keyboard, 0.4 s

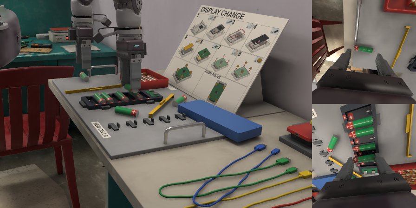R -61 300 1023, 6 99 -13, -43 15 89, 64. L -234 292 1219, -1 100 0, 41 0 -91, 74. Base. Camera 363, 1 33 94, 100 -4 0

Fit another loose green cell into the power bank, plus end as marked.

R> a4 f17 w1 x12
